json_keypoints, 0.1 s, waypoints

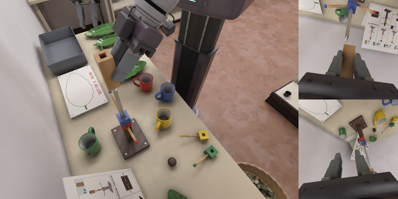R 367 -206 368, 50 50 -71, -70 71 1, 35. L 498 100 430, 61 -22 -76, 34 94 0, 31. Base. Camera 644 333 694, -42 -38 -82, -65 76 -2
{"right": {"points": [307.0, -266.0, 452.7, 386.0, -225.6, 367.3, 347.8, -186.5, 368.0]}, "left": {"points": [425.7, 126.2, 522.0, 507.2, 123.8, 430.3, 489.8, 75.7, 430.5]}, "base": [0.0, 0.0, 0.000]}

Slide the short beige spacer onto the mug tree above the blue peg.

{"right": {"points": [307.2, -266.4, 452.6, 386.1, -226.0, 367.2, 347.9, -186.9, 367.9]}, "left": {"points": [422.8, 120.6, 515.2, 502.6, 113.4, 423.5, 488.7, 74.9, 423.6]}, "base": [0.5, -0.6, 0.001]}
